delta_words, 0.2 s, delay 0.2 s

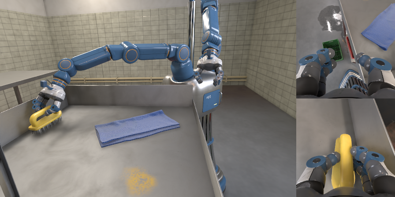R -457 267 687, -33 72 -61, -94 -18 30, 17, tips 0 -21 115, 16 19 117, -16 18 116. L 259 181 755, -22 77 -60, -94 0 34, 42, tips 0 33 116, 15 -32 117, -15 -32 118. Camera 1275, -1 32 95, 100 4 0

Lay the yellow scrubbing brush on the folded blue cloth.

R right 26 up 45 near 1 close 17t500511495i498489494m501491496 L right 0 close 1t500500500i500500500m500500500
